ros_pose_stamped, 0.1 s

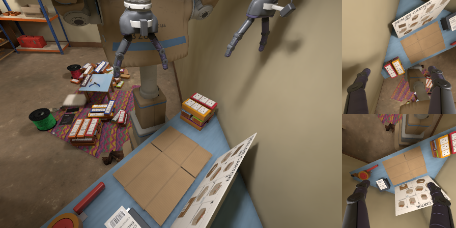R 383 -145 514, 1 0 -100, 0 100 0, 126, tips 0 -74 146, 0 74 147. L 437 194 552, 2 1 -100, -1 -100 -1, 126, tips 0 75 146, 0 -74 147. Base. Camera 785 -261 741, -62 35 -70, 43 90 7
right_pose: {position: {x: 0.3825, y: -0.1449, z: 0.5135}, orientation: {x: -0.001, y: 1.000, z: -0.001, w: 0.003}}
right_gripper: {position: 0.1261}
right_thumb: {thumb_x: 0.0000, thumb_y: -0.0744, thumb_z: 0.1461}
right_index: {index_x: 0.0000, index_y: 0.0736, index_z: 0.1467}
left_pose: {position: {x: 0.4370, y: 0.1943, z: 0.5523}, orientation: {x: -1.000, y: 0.005, z: -0.008, w: 0.003}}
left_gripper: {position: 0.1261}
left_thumb: {thumb_x: 0.0000, thumb_y: 0.0746, thumb_z: 0.1460}
left_index: {index_x: 0.0000, index_y: -0.0740, index_z: 0.1466}
base: {forward: 0.0000, left: 0.0000, turn_left: 0.000}

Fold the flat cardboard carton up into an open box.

right_pose: {position: {x: 0.3875, y: -0.1451, z: 0.5128}, orientation: {x: -0.001, y: 1.000, z: -0.001, w: 0.003}}
left_pose: {position: {x: 0.4420, y: 0.1937, z: 0.5520}, orientation: {x: -1.000, y: 0.006, z: -0.008, w: 0.003}}
base: {forward: 0.0232, left: -0.0018, turn_left: 0.010}
